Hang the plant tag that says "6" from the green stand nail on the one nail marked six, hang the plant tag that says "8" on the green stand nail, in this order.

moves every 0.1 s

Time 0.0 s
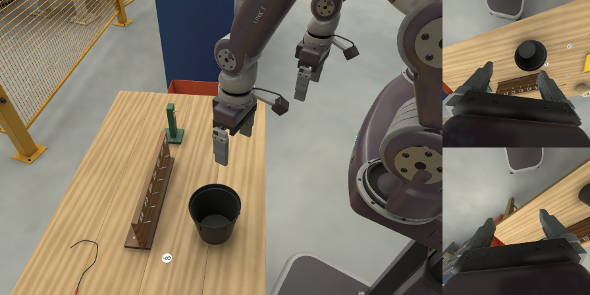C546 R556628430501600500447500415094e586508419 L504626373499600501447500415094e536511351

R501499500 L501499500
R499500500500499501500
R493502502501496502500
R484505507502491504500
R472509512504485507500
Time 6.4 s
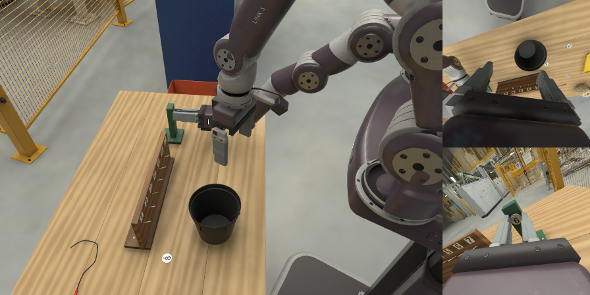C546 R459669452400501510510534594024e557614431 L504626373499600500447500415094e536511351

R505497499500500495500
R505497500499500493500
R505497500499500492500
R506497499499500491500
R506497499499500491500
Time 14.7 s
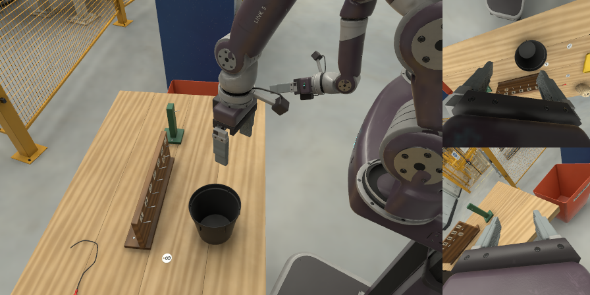C546 R544659475419542542557540571069e588567457 L504626373499600500447500415094e536511351

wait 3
R500499499
R500499498
R500499498
hold
hold
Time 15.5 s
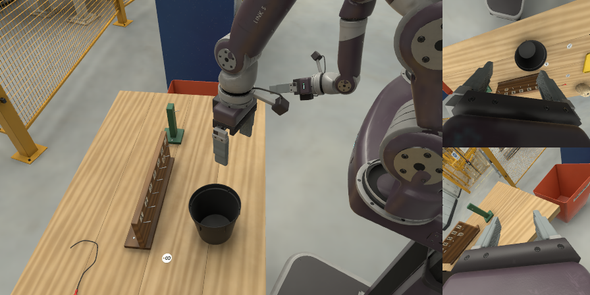C546 R544659475419542542558540571069e587567456 L504626373499600500447500415094e536511351

L499501498500504500500
L497503496500509500496
L494504494500513500500
L492506492500517500492
L491508491500522500500
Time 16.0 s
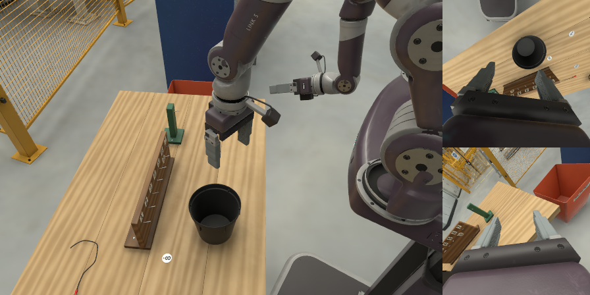C546 R544659475419542542558540571069e587567456 L501629371500600500428500431086e533513350

L490508490500525500496
L489508489500526501500
L489509489500526501497
L489508490500526500500
L489508490500526500496
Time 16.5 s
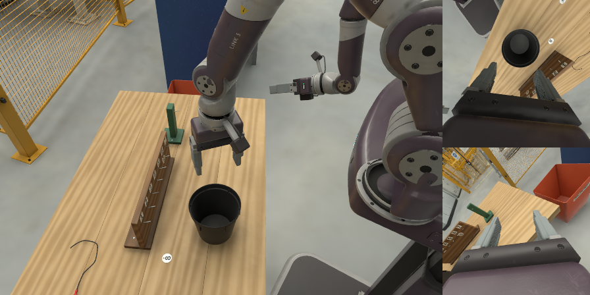C546 R544659475419542542558540571069e587567456 L494634366500600500403500474075e526517349

L489509490500526500500
L489509490500526500496
L489508489500526501500
L489508489500526501497
L490508490500526500500
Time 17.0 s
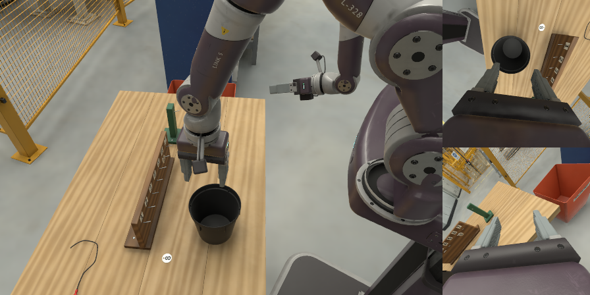C546 R544659475419542542558540571069e587567456 L487639360500600500403500525068e520521347

L490509490500526500496
L489509490500526501500
L489508490500526501496
L489508490500526500500
L489508490501526500497
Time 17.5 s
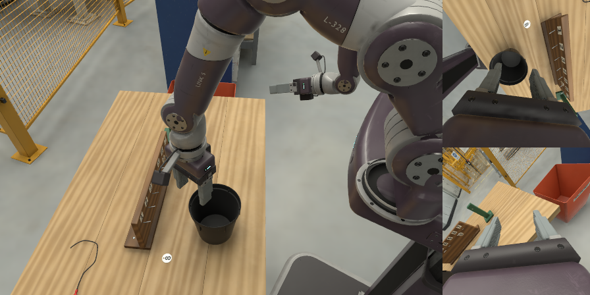C546 R544659475419542542558540571069e587567456 L481644355501600500427500569057e514526345

L490508490501526500500
L490509490500526501496
L490510491500526501500
L491509492500526500496
L491510492500526500500
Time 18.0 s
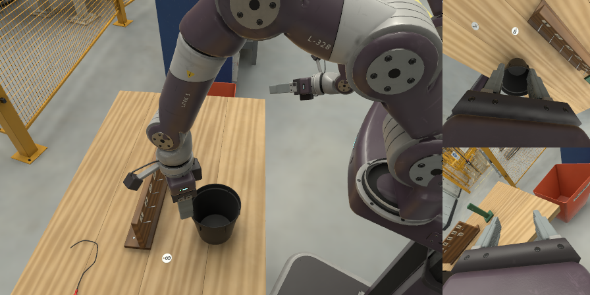C546 R544659475419542542558540571069e587567456 L475650350501600500470500595049e508532342

L492512491500525501500
L489519490500518501500
L487527488500510500500
L487537488
L487543489500501501500
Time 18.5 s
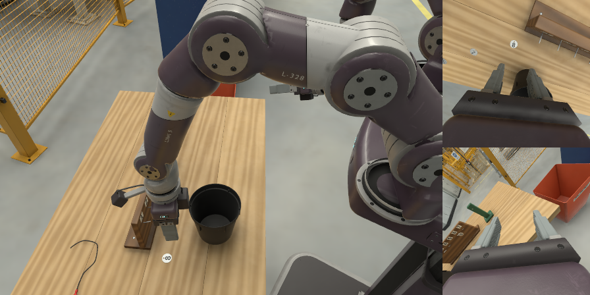C546 R544659475419542542558540571069e587567456 L468666345502600500494501600049e500545339

L489541491
L492534492
L495524494
L497516496
L499508498
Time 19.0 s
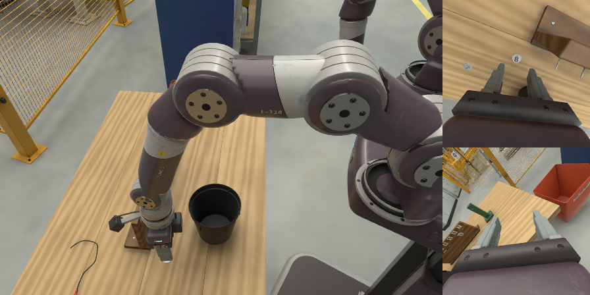C546 R544659475419542542558540571069e587567456 L464681341501600500494501600049e494561337

hold
hold
hold
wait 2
L502498500
hold
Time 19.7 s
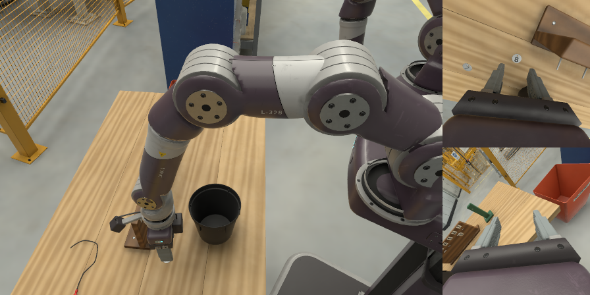C546 R544659475419542542558540571069e587567456 L464681342500600499494501600049e494561337

hold
hold
L498507499501500500490
L497516498501500500484
L498520498
L498520499500499501497
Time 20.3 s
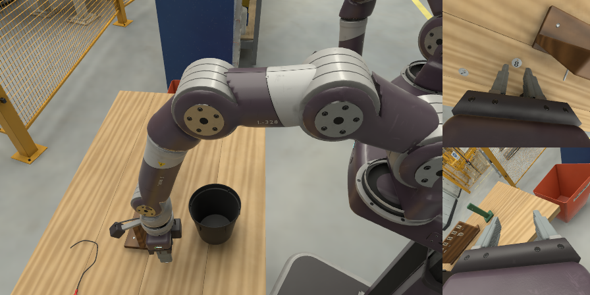C546 R544659475419542542558540571069e587567456 L463687341501600500494500600033e493567337

L499518500
L501514500
L501507500
hold
hold
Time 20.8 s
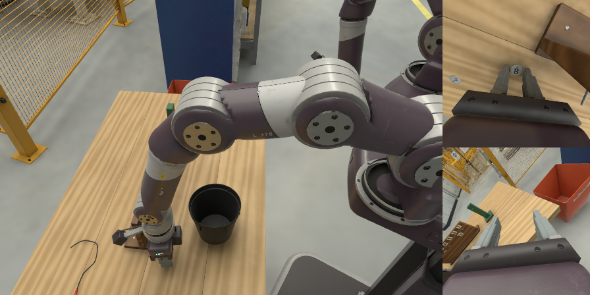C546 R544659475419542542558540571069e587567456 L462693341500600500493500600030e493573337

L502500500500501500500
L502501500
L502502500
L501502500
L501501500
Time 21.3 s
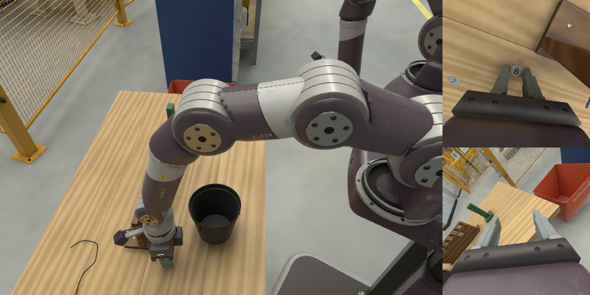C546 R544659475419542542558540571069e587567456 L463694341500600500494500600030e493574337

L501501500500500501500
hold
hold
hold
L501501500500500500497
hold
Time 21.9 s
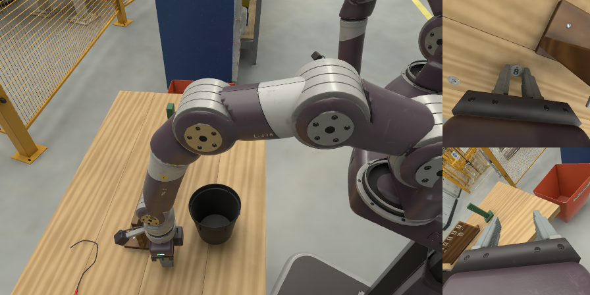C546 R544659475419542542558540571069e587567456 L463694341499600500494500600026e493574337

L501501500500500499497
hold
L501501499500500500497
hold
hold
hold
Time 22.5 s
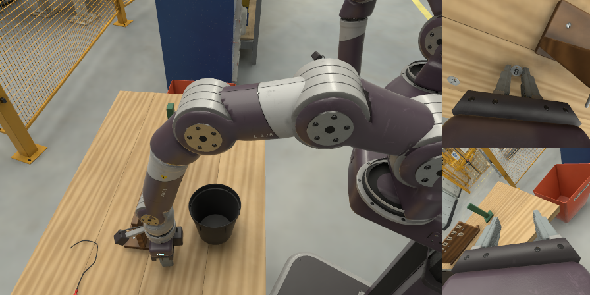C546 R544659475419542542558540571069e587567456 L463694341499600500494500600024e493574337

L501493499500500500495
L502485500
L502477500
L501471501
L501463504
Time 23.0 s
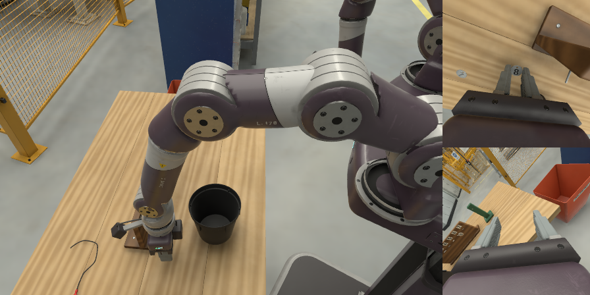C546 R544659475419542542558540571069e587567456 L463685342499600500494500600024e494565337

L502456509
L502452515
L503451521
L504457529500500501500
L505466538500500503500
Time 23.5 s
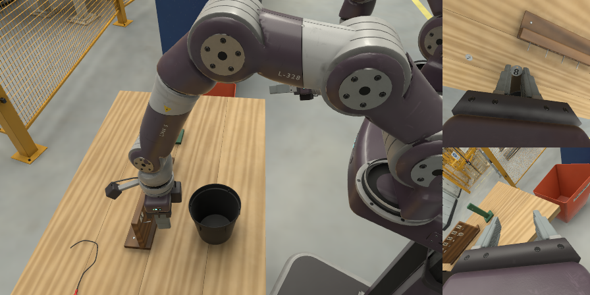C546 R544659475419542542558540571069e587567456 L464661351498600500494500600024e501544343

L506480546499500507500
L507493551499500510500
L508500552500500511500
L509503552500500510500
L508503552500500511500
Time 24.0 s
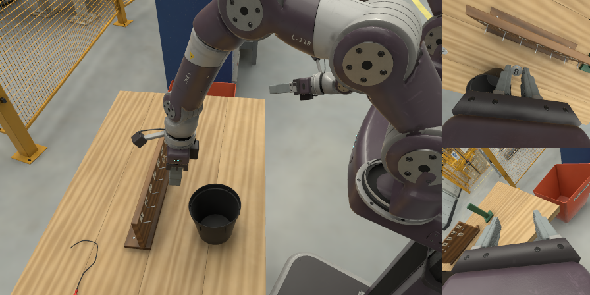C546 R544659475419542542558540571069e587567456 L468656376483598498493501600024e511542361

L508504551500500511500
L508504549500501511500
L507503545500502512500
L504502539501505514500
L503502532502508515500
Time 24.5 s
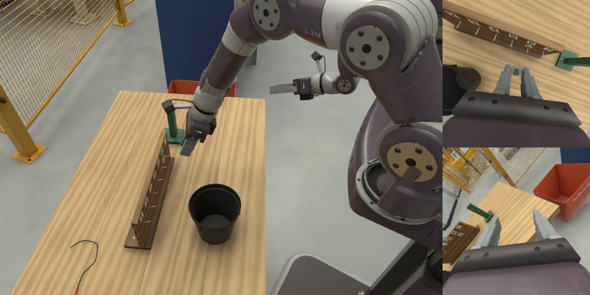C546 R544659475419542542558540571069e587567456 L472659405460591499497500600024e523550376

L502501529502510516500
L502501529501510516500
L502501529501510516500
L502501529502510516500
L502500529502510516500
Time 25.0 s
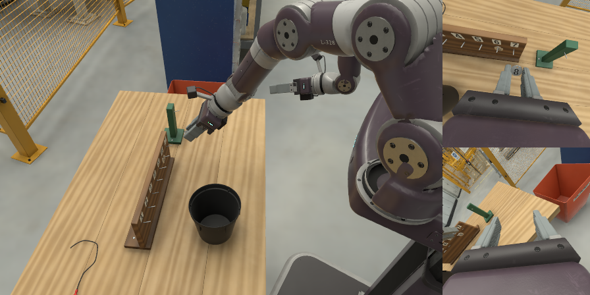C546 R544659475419542542558540571069e587567456 L473660422436576510515500599024e534562380

L503500529501510516500
L503500529501510516500
L503501529501510516500
L503501527501509516500
L502502525502508515500
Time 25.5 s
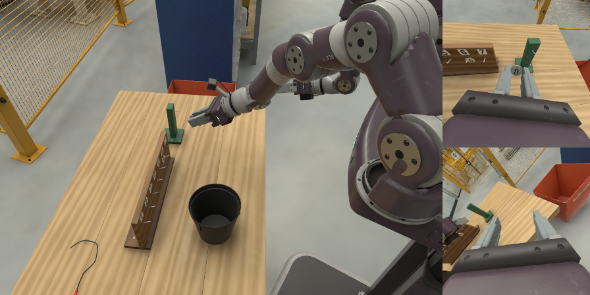C546 R544659475419542542558540571069e587567456 L475661439419554524532505595024e542577384

L499506523502505512500
L496510521502501509500
L495512516501498507500
L495511511501498505500
L497506504
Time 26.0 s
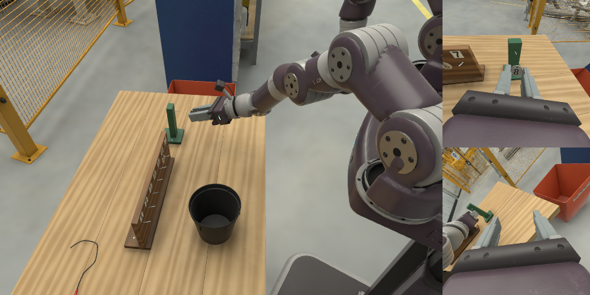C546 R544660475419542542558540571069e587566456 L474666451412540527532508594024e544595389

hold
hold
hold
hold
hold
hold
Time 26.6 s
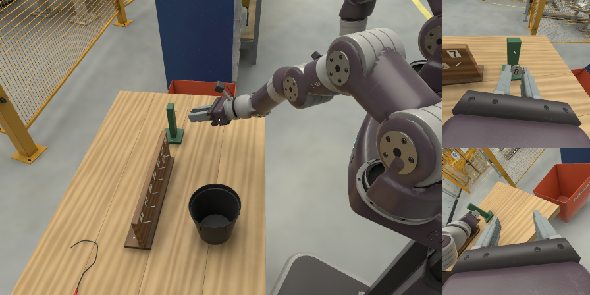C546 R544660475419542542558540571069e587567456 L473667451412539527533508594024e543596389

L499499498
hold
L500499498
hold
hold
L494497500500499500500
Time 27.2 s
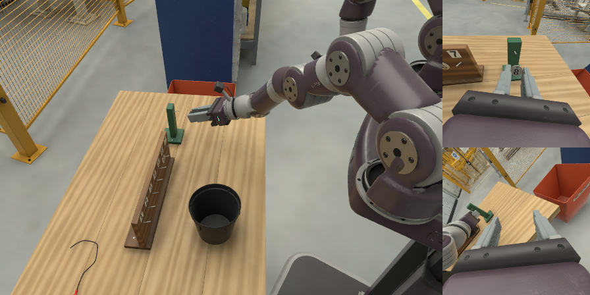C546 R544659475419542542558540571069e587567456 L473667450412539527532508594024e543596389

L488495501
L486495501
L487496501
L490497500500500501500
L492499499
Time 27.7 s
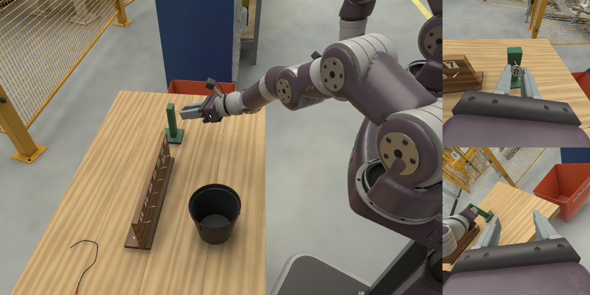C546 R544659475419542542558540571069e587567456 L466665452412539526531509595024e540597389

hold
hold
hold
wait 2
L500500499
hold
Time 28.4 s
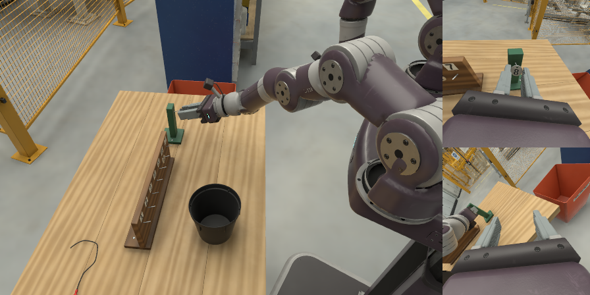C546 R544659475419542542558540571069e587567456 L465665452412539526531509595024e539598389

L499500499
L497500499501500500500
L496500499
L496501499
L496501499
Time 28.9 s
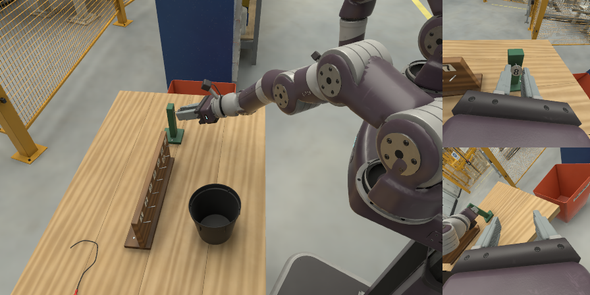C546 R544659475419542542558540571069e587567456 L463666452412539526531508595024e538600389

L496501499
L497501498
hold
hold
hold
L500499499
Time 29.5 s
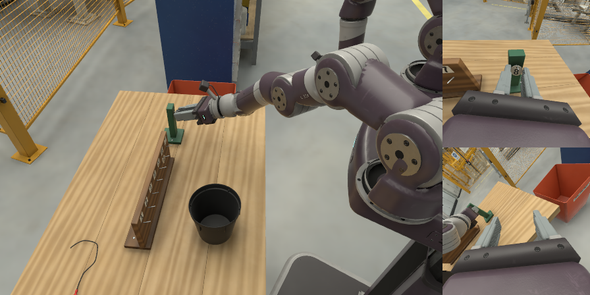C546 R544659475419542542558540571069e587567456 L462667452412539526531508595024e538601389

L500499499500500500514
hold
hold
hold
hold
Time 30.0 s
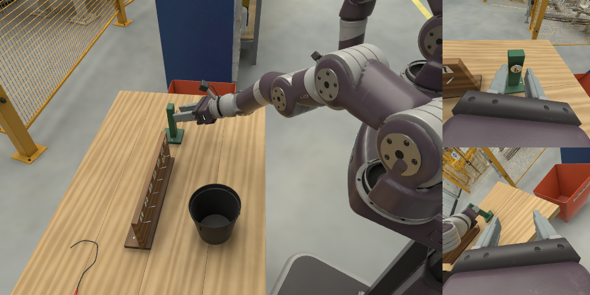C546 R544659475419542542558540571069e587567456 L462667452412539526531508595038e538601389

hold
L502498498
L507496498
L513493497
L518489496
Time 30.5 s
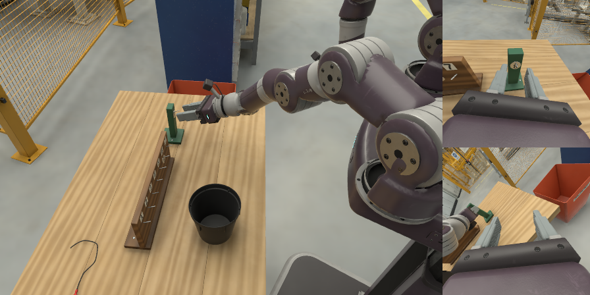C546 R544660475419542542558540571069e587567456 L466665452412539526532508595038e539599389

L521488494500501499515
L523486491499503498500
L524483489499505498522
L523483487499505498500
L521485488499504498505e510477488
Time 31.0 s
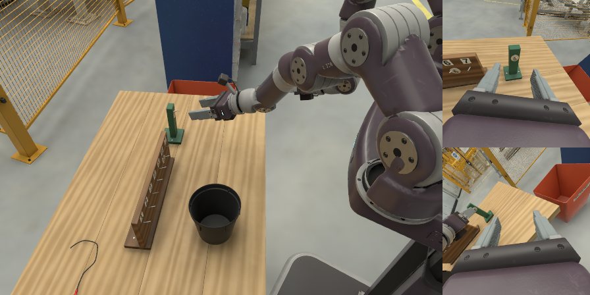C546 R544660475419542542557540571069e587567456 L478657447415542532539508592070e545583386

L517489491499503498500
L512493493499502498500
L506496495500501499500
hold
hold
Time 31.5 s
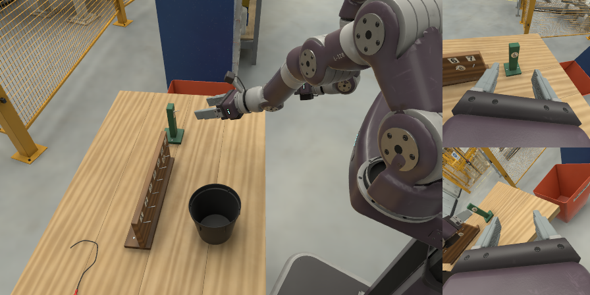C546 R544659475419542542558540571069e587567456 L483655445417544535542508590070e547577382

hold
hold
hold
hold
hold
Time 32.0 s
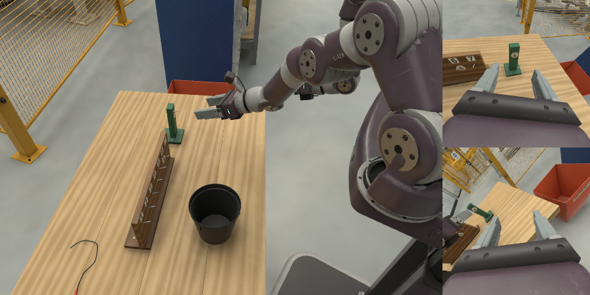C546 R544659475419542542558540571069e587567456 L483655445417544535542508591070e547577382

hold
hold
hold
hold
hold
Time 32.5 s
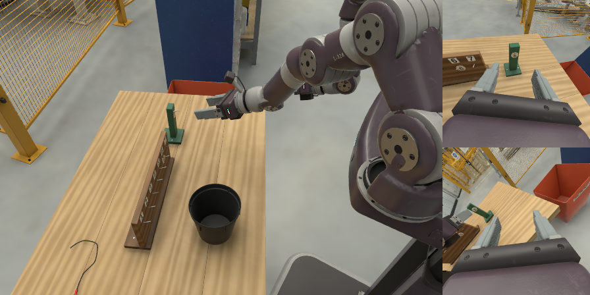C546 R544659475419542542558540571069e587567456 L483655445417544535542508591070e547577382

done
